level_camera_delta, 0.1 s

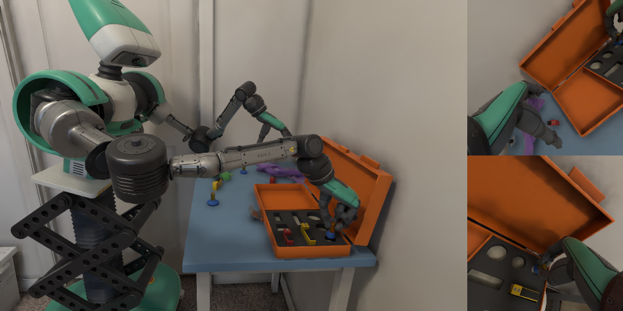R 251 345 545, -4 100 4, 100 4 -2, 4, tips 15 36 124, 23 53 125, 6 57 125, -10 43 56, -22 42 51. L 144 258 857, 0 100 0, -100 0 7, 96, tips 15 12 123, 21 -106 124, 4 -106 125, -13 -107 122, -28 -104 102. Base. Camera 1175, 1 31 95, 100 -3 0

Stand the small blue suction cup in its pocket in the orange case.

R501502500505500504496t500507498i499497499m500496498r500500501l500500500
